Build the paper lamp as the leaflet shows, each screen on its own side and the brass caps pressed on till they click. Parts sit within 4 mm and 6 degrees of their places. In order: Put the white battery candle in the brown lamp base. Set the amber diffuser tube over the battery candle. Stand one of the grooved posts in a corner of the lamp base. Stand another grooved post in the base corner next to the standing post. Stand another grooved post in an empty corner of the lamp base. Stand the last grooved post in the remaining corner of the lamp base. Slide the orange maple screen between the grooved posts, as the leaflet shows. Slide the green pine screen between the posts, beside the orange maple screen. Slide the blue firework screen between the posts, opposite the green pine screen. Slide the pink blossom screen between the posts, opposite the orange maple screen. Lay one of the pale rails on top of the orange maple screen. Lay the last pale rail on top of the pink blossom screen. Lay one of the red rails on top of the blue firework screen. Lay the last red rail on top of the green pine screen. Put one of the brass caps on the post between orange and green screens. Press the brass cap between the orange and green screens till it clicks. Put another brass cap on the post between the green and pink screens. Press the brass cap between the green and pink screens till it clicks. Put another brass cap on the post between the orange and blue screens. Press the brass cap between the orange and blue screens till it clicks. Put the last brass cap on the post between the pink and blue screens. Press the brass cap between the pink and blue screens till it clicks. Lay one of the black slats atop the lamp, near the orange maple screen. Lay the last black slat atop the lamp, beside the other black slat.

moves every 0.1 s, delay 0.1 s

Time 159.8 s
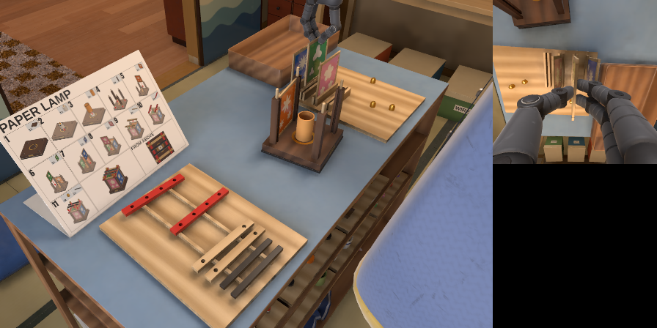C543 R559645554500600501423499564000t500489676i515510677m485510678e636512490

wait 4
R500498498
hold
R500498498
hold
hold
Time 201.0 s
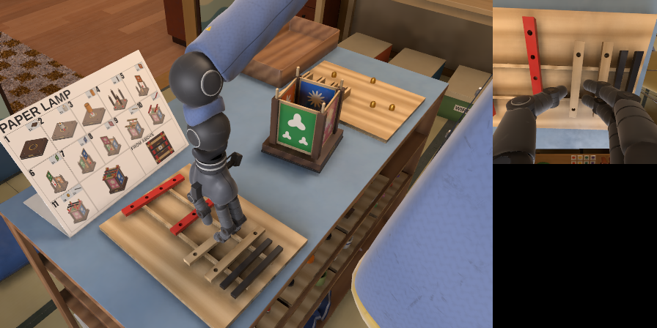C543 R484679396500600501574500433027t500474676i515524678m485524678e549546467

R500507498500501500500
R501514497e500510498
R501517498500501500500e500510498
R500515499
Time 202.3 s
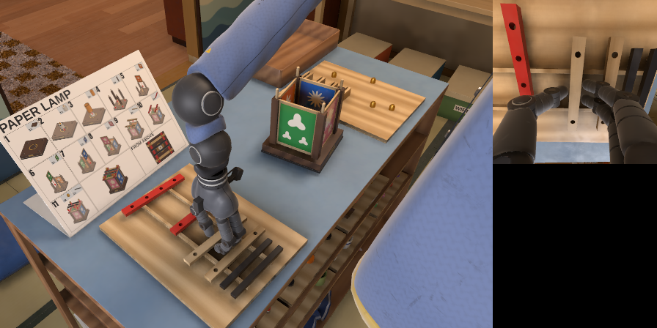C543 R485689396500600500573500432022t500477676i515521679m485522678e548552466

Rt500505500i500498499m500495500
Rt500501500i500498499m500499500
Rt500511495i500490496m500491496
Rt500522489i500481492m500482492
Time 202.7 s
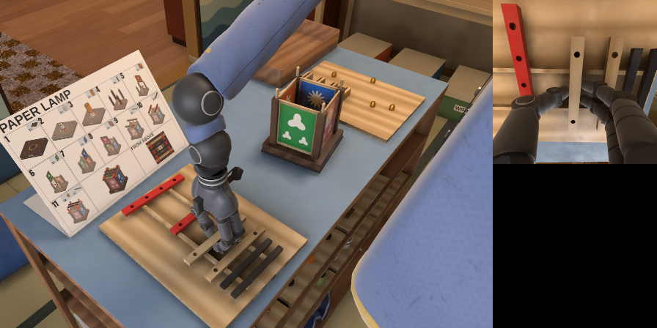C543 R485689396500600500573500432017t500479677i515519678m485519679e548552466

R500498499t500530484i500474489m500476489
R500490499
R500481499
R500478498t500528486
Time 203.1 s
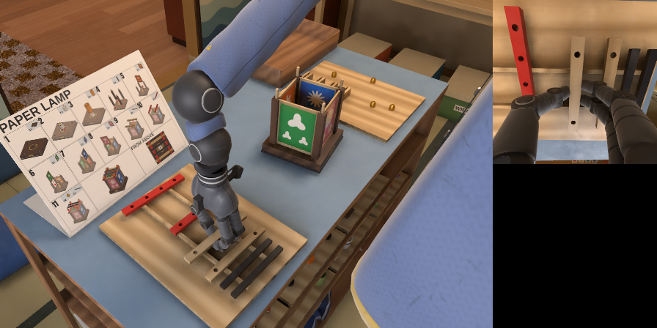C543 R485687396500600500573500432013t500482675i515518678m485518678e549551466

R500481498
R499488498
R499495499
hold
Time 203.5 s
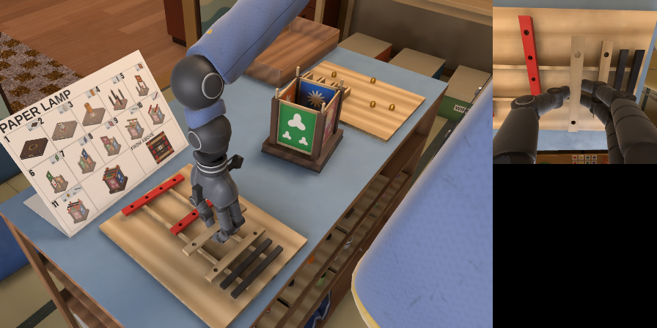C543 R485681396500600500573500432013t500482675i515518678m485518678e549547467

hold
hold
R502488502
R504477507500499500500
R508468516500498500500e516473514
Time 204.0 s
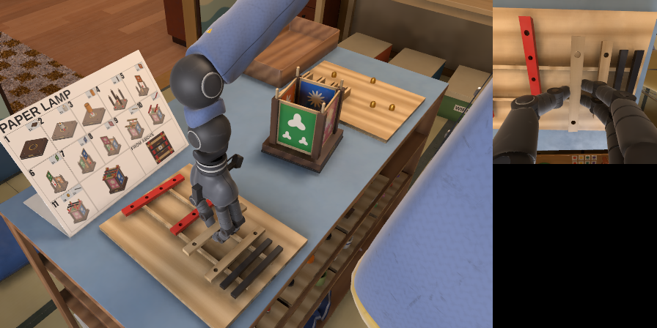C543 R485679396500600500573500432013t500482675i515518678m485518678e549546468

R512465525500498499500
R515464534500498499500
R518466538499497499500
R519469541500497499500
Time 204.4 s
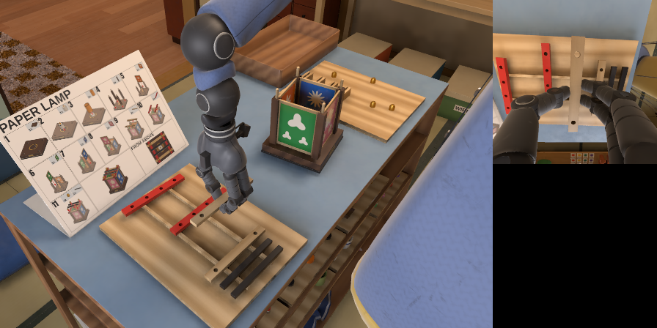C543 R490665407501600500575500434013t500482675i515518678m485518678e559533475

R519470543500497499500e540472518
R519472543500498499500
R520474544500498499500
R521477544500497499500
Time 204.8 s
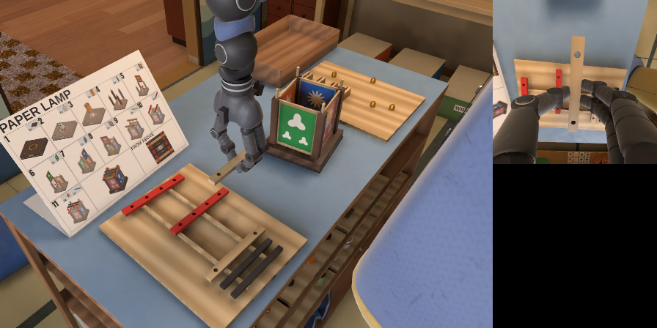C543 R498653425501600500578499437013t500482675i515518678m485518678e576522483

R521477545500497499500e541479510
R521478546500497499500e539479508
R521479546e540482507
R521480546500498499500e540484506
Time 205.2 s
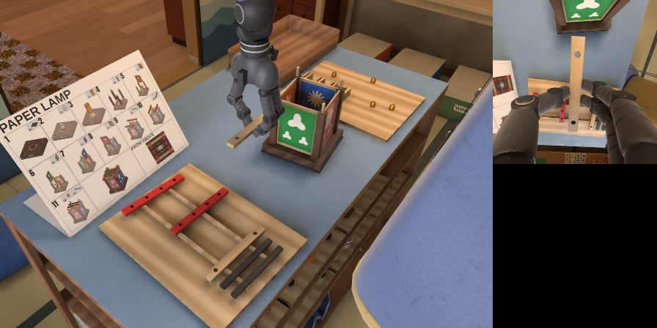C543 R507644445502600499580498440013t500482675i515518678m485518678e594513487

R522483547500497499500e537488504
R521483548500497499500e535489503
R522486548500497499500e533491502
R523490548500497499500e530493501
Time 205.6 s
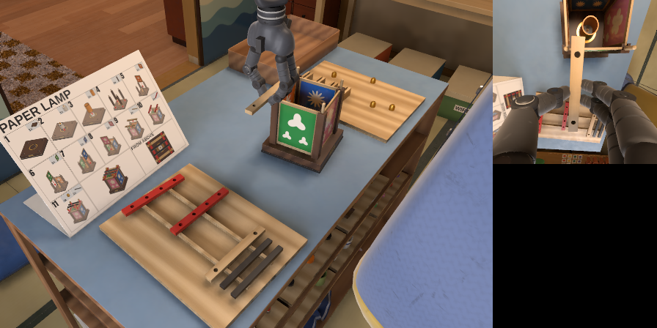C543 R516636466503600498582497443013t500482675i515518678m485518678e610506489

R522492547501497499500
R520499545501497499500
R518507540500497499500
R512513526
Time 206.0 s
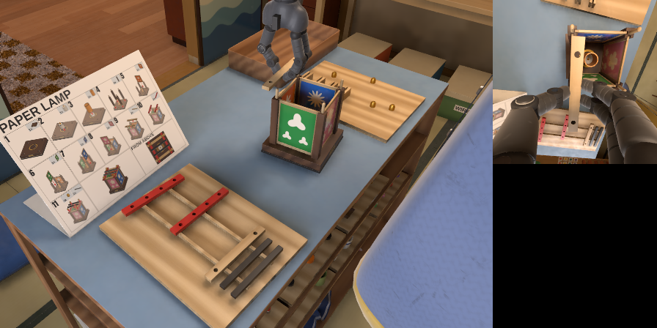C543 R526634486504600498585496447013t500482675i515518678m485518678e622504489

R507515513501499500500
R502510504
hold
hold
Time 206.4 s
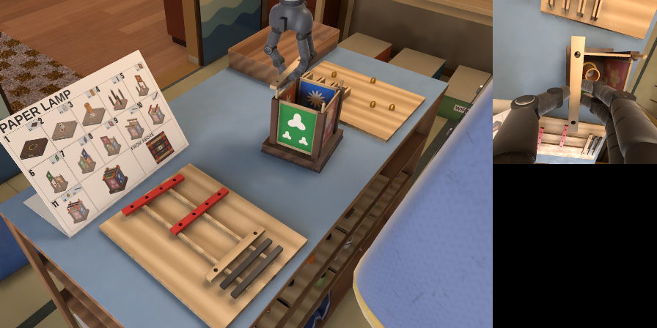C543 R530640495504600498586495449013t500482675i515518678m485518678e624507490

hold
hold
R500503500500500499500
R500507501501499499500t500527486i500475489m500476489
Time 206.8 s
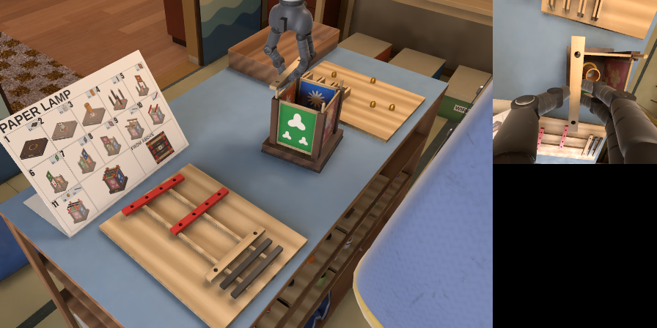C543 R530640494504600498586496449013t500482675i515518678m485518678e624507490

R500508500
R500506499
R500506498500500500500e495503500
R500507498e495503500
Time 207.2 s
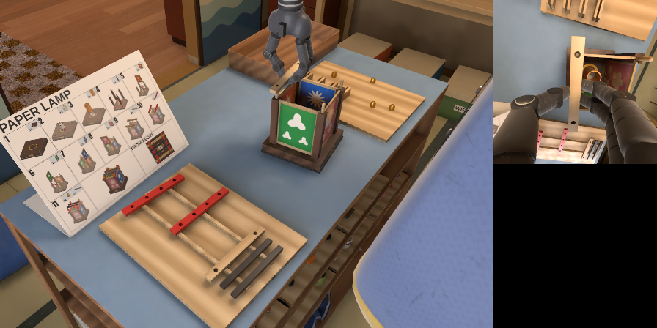C543 R530643495505600499586495450013t500482675i515517678m485518678e623509490

R499508498e498509501
R500510498e498510501
R500511499
R499509499
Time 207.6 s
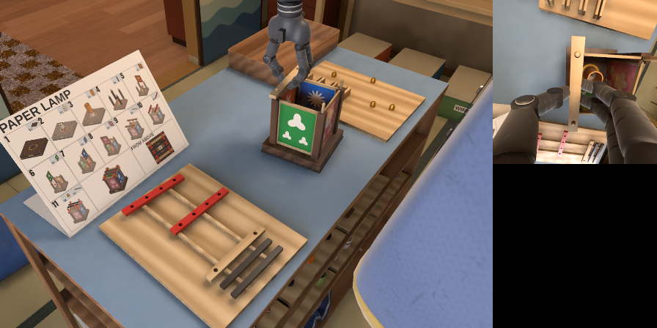C543 R530647495505600499586495450013t500482675i515517678m485518678e621511490

R499504498
hold
hold
hold
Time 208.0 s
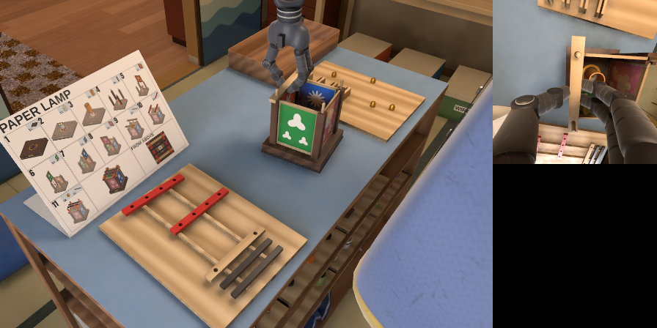C543 R530650495505600499586495450013t500482675i515518678m485518678e621512490

Rt500514494i500487495m500487495
Rt500499500i500499500m500499500
Rt500499500i500501500m500501500
Rt500498500i500503500m500503500
Rt500498500i500504500m500504500
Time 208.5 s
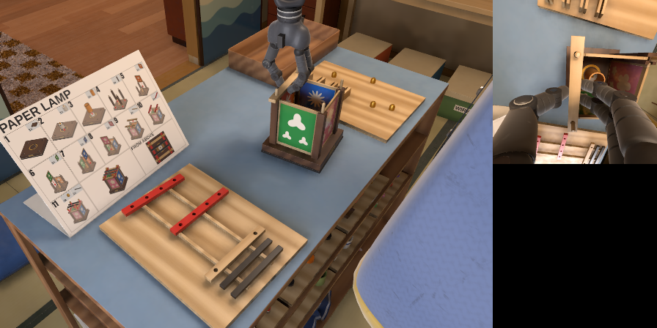C543 R530650495505600499586495450017t500479676i515519678m485519678e621512490

Rt500498500
hold
Rt500499500i500502500m500502500
R500492498t500498500i500502500
R499480499t500498501
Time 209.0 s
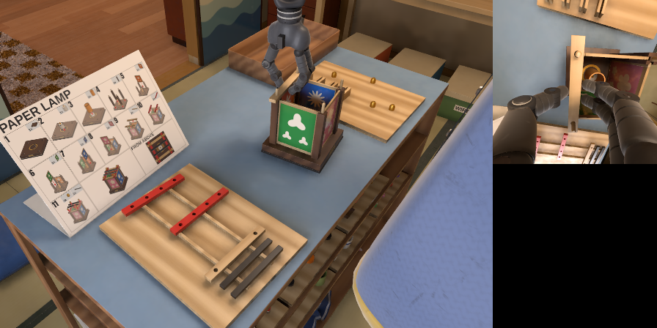C543 R530650495505600499586495450023t500477676i515523678m485523678e621512490

R497467496t500503501i500495500m500496500
R496457490500501500500
R493459478500502500500t500504500m500496500e501481498
R488469462500502500500t500503499i500497499e493485498
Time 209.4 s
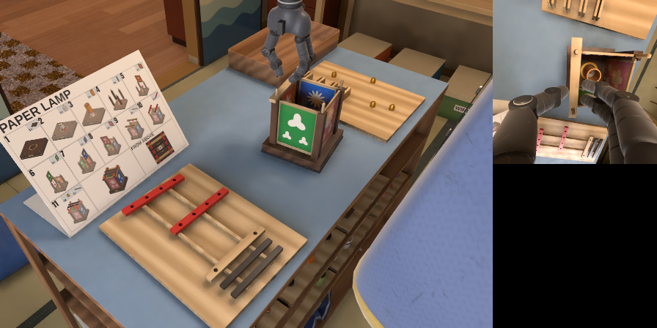C543 R529636493504600499586496449018t500479677i515519678m485520678e623504489

R484484450500502500500t500507497i500495498m500495498e485495499
R483497445500503500500t500501500i500499500m500499500e481503500
R483507445500503500500t500499501i500501501e475508500
R484513446500502500500e473511500
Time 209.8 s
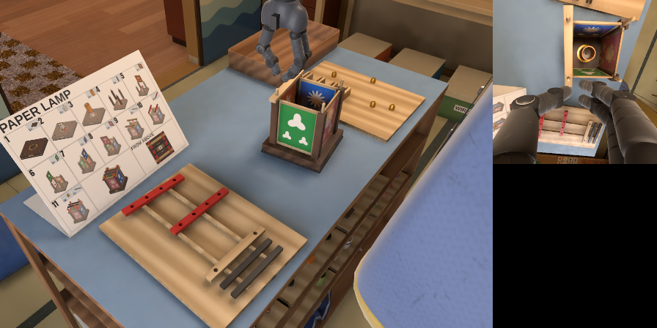C543 R523631475504600499584497446010t500483675i515516677m485517677e618502489

R484515447499502500500e473515500
R485518447499502501500e469517498
R485520448500502501500
R485521449500502501500
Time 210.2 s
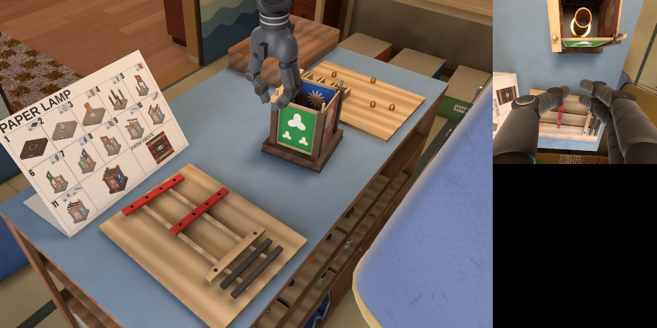C543 R516638453503600499582497443015t500481677i515518678m485518678e605507489

R485523449500502501500
R485525450500502501500
R485525449500502500500
R486526450500502500500e460526489
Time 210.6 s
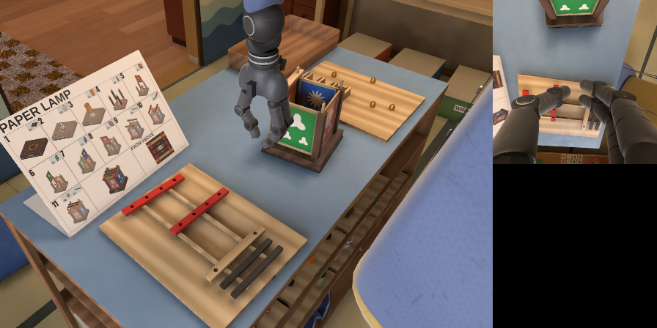C543 R510648432502600500581498441015t500481677i515518678m485518678e588517486

R486527451500502501500e463527488
R486528452500502501500e463528486
R486529452500502501500
R487530452500502501500
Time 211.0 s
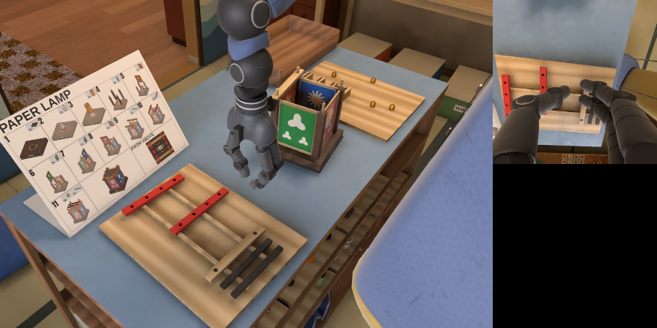C543 R503662409502600500579498438015t500481677i515518678m485518678e565531478

R487530455500502501500
R488531458500502501500
R490527466500502501500
R494521476500502501500
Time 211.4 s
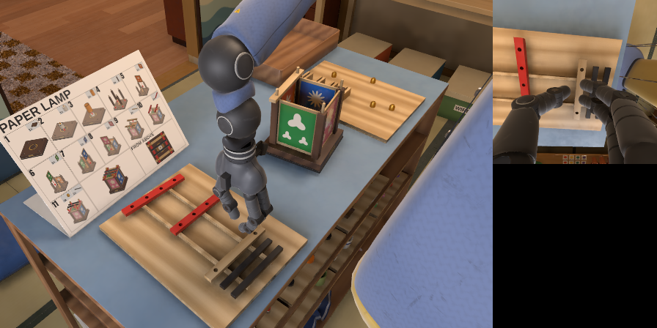C543 R498673393502600500577499436015t500481677i515518678m485518678e554542471

R497514486
hold
hold
hold
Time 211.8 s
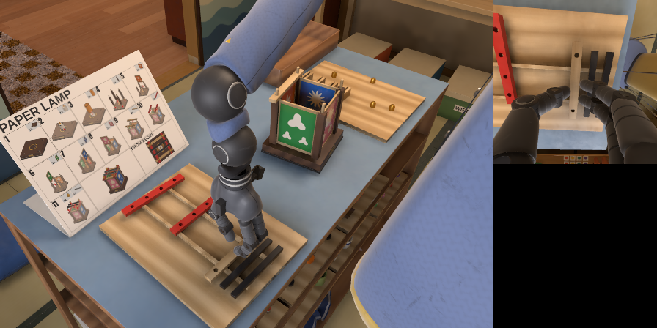C543 R496680387501600500576500435015t500481677i515518678m485518678e550549467

hold
R498508498e501505500
R498516498500500501500e502510499
R499517498
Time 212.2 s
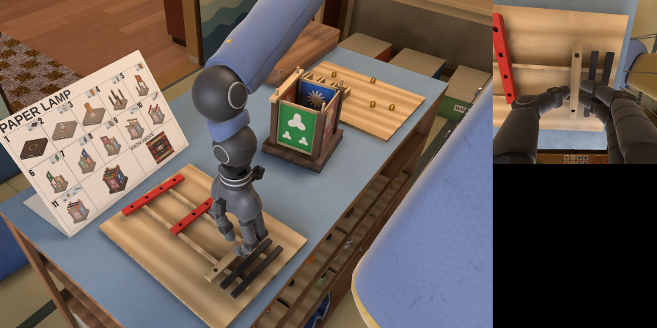C543 R496681387501600500576500435015t500481677i515518678m485518678e549549467

R500512499
R500506499
R499501499
R496499502
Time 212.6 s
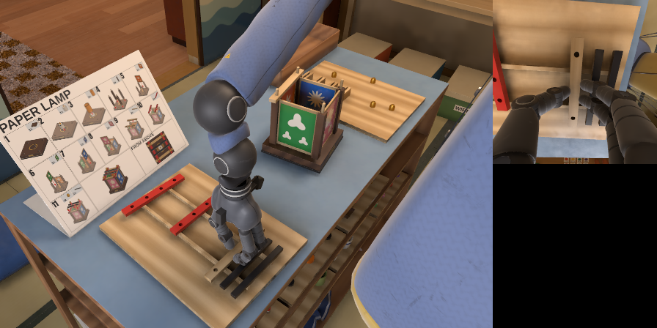C543 R496687387500600500576500435015t500481677i515518678m485518678e550553466

R492499505
R491499506i500500499
R491498506
R494491503
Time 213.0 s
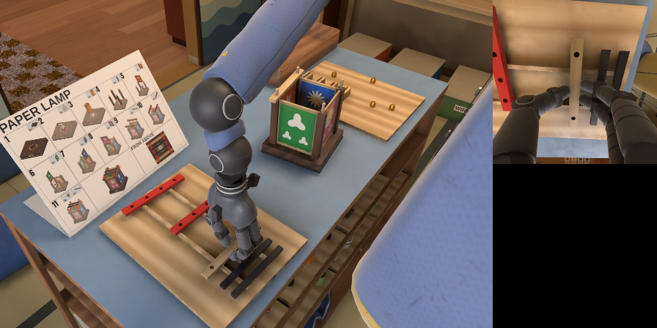C543 R493687389500600500576500435016t500480677i515519678m485519678e550553466

R498484500t500495500i500504500m500504500
R500481499t500494500i500506500m500506500
R501483499
R500490498t500497500
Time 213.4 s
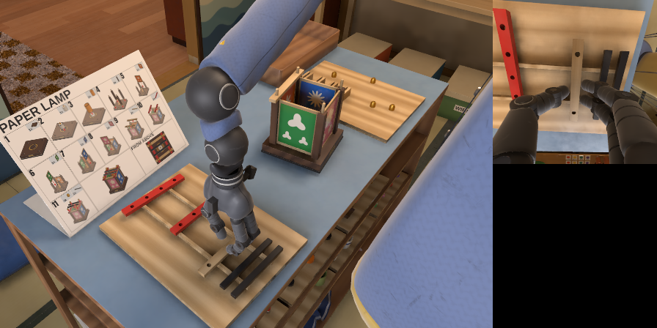C543 R492682390500600500576500435022t500477677i515521678m485521678e550549467

R499496498
hold
hold
R500507499
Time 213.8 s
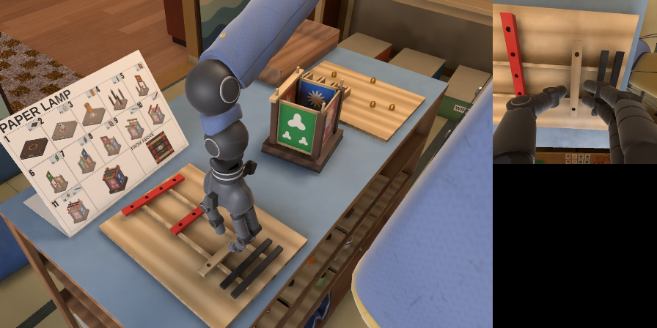C543 R492679390500600500576500435028t500474677i515524678m485524678e550548468

R499514498500499499500e498508497
R499517498e498509497
R500515498
R501513499
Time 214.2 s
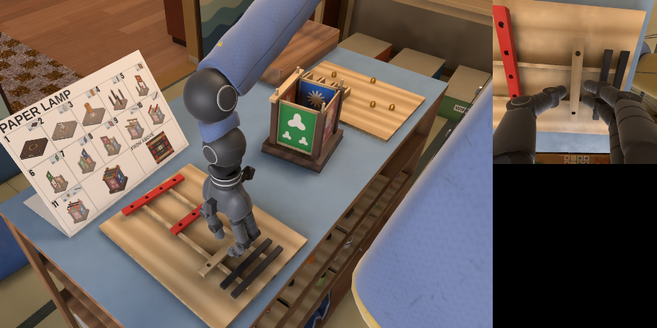C543 R492684389501600500577499436028t500474677i515524678m485524678e549550466

R500510499
R500506499
hold
hold
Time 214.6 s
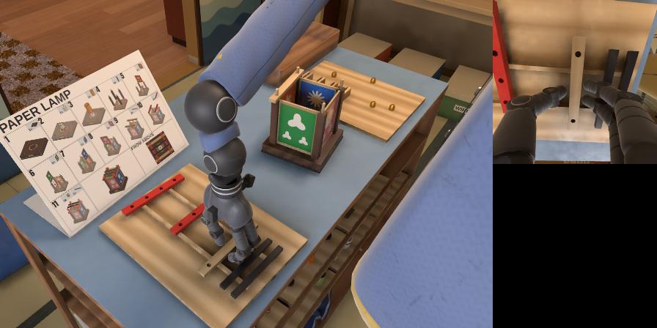C543 R492689390501600500577499436028t500474677i515524678m485524678e549553466

Rt500505500i500497500m500496500
Ri500496500m500495500
Rt500505500
Rt500505500i500496500m500495500
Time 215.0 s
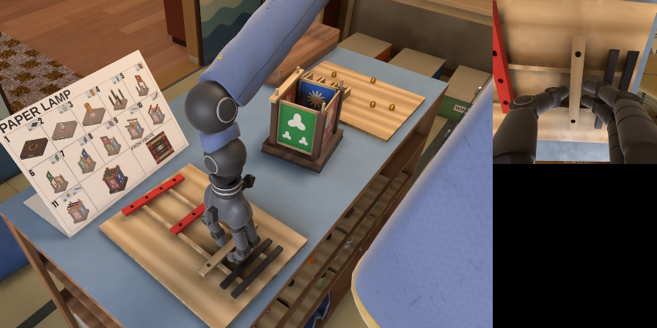C543 R492689390501600500577499436021t500478677i515522678m485521678e549554466

Rt500505500i500496500m500495500
Rt500501500i500496500m500501500
Rt500507497i500496499m500495498
Rt500518491i500488495m500486494
Rt500529485i500480491m500477490
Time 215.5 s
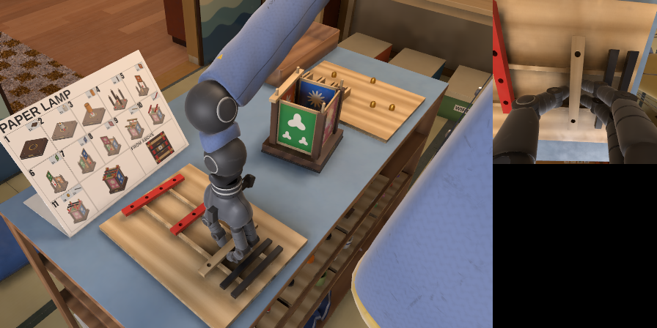C543 R492689390501600500577499436016t500481677i515519678m485519678e549553466

Rt500530484i500477489m500476489
R500498498t500529485i500477490
R500490498m500476490
R500481499
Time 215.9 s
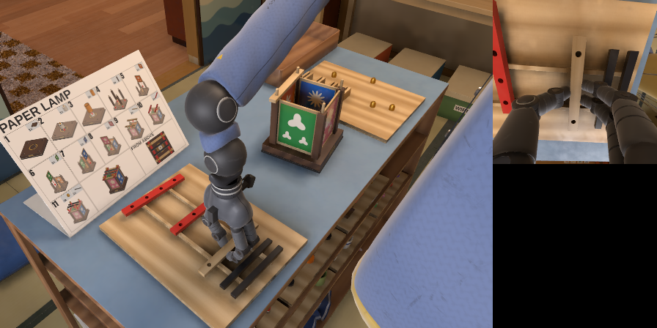C543 R492689389501600500577499436013t500483676i515519677m485519677e549554466

R499478499
R499481499
R500488499
hold
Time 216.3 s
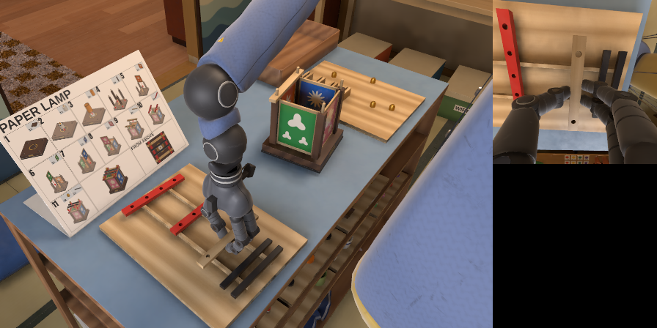C543 R492681390500600500577500436013t500483676i515519677m485519677e549549467

hold
hold
hold
R504491504
R508482510500499500500
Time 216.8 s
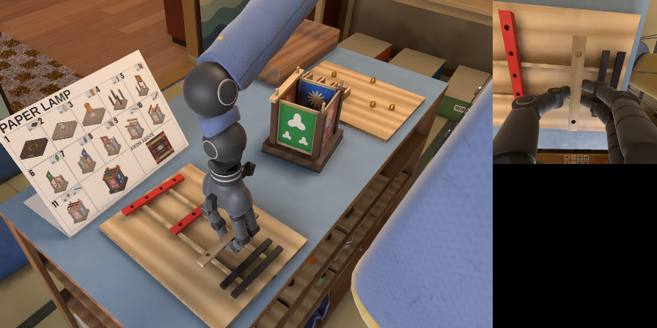C543 R492680390501600500577499436013t500483676i515519677m485519677e549548467

R514473519500498500500
R520469525500498499500e528472520
R524468531500498499500e534467522
R525468533500498499500
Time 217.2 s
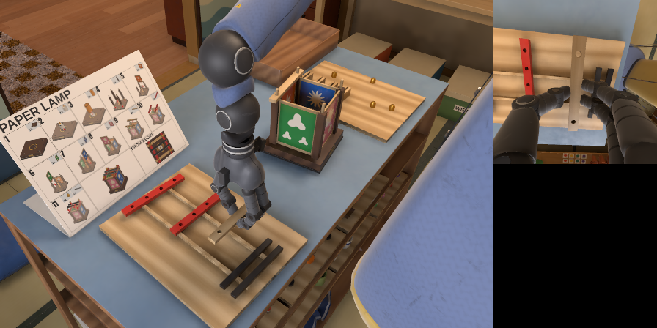C543 R499669399501600500578499437013t500483676i515519677m485518677e557539473

R526468534500498499500
R526468535500498499500
R527470535500498499500
R527471536500498499500e549474515
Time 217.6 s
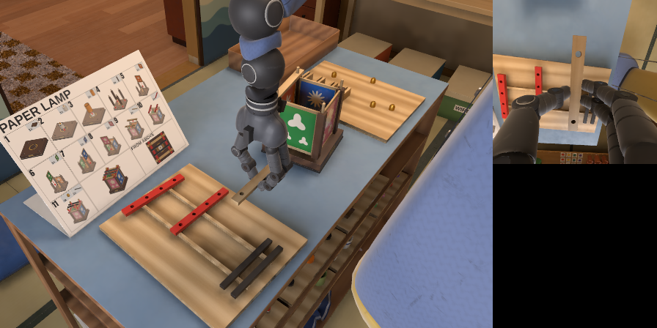C543 R510656414501600500580499440013t500483676i515519677m485518677e575526482

R527471536500498499500e550472513
R526471536500498499500t500528486i500477490e551473511
R527473536500498499500
R528474537500498499500
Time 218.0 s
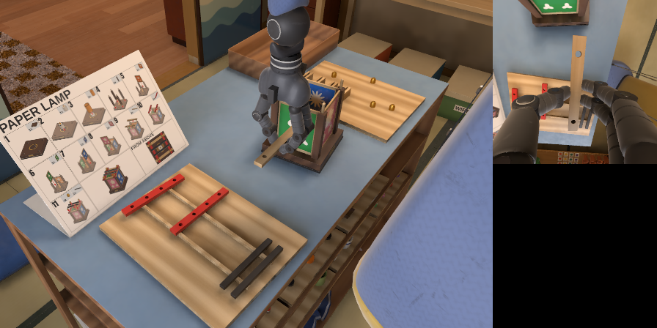C543 R522644430501600499582499442013t500483676i515519677m485518677e596515488

R528475538500498499500
R529476538500498499500e552482501
R529478538500498499500e550483499
R529479539500498499500e549485497
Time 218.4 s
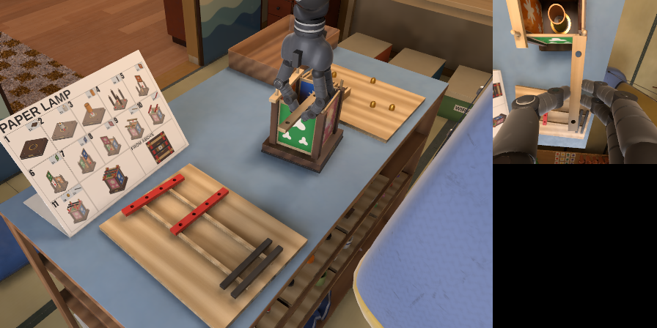C543 R534634447502600498583498445013t500483676i515519677m485518677e619507490

R530482540500498499500
R530485540500498499500
R531492541500498499500
R530501541501497499500e539504495
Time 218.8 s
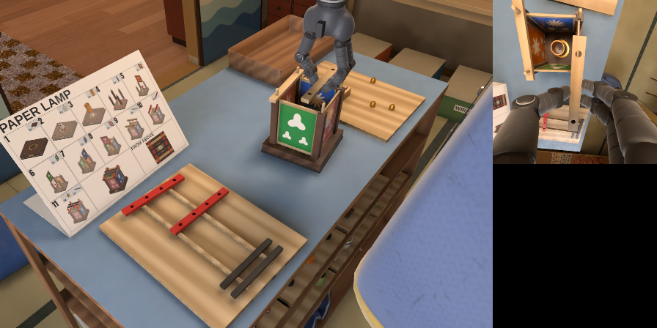C543 R547627464502600498585497447013t500483676i515519677m485518677e640502488

R525515533e525509496
R518525524500498499500e516514499
R510527513e507516501
R504521505
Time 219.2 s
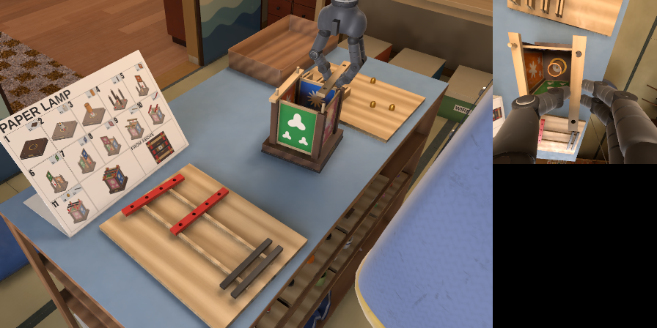C543 R557635478503600497587495450013t500483676i515519677m485518677e652505486

R501512499
hold
R500498498501500500500
hold
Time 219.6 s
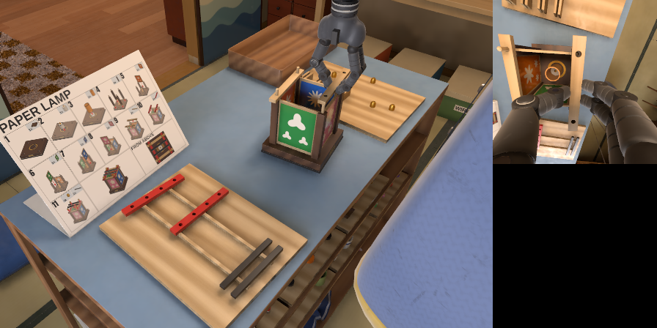C543 R558640478504600497587496451013t500483676i515519677m485518677e652508487

hold
R498502499
R498506499
R498507498
